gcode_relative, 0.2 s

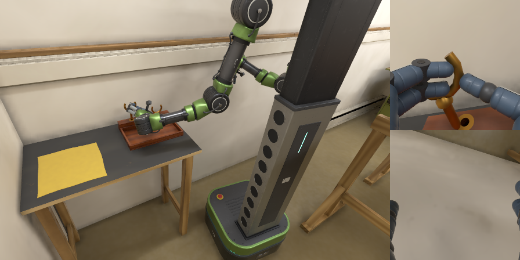R 494 -8 957, 12 2 -99, -50 86 -5, 126, tips 0 -75 146, 12 74 147, -12 74 147. L 368 644 955, 95 31 2, 28 -84 -46, 7, tips 0 13 128, 12 -10 131, -12 -12 130. Base. Camera -682 760 1526, 75 -34 -57, -37 -92 7

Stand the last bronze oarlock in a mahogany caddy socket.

T2 G91 G1 X7.1 Y1.0 Z1.0 A-2.2 B-2.1 C1.0 S0.0
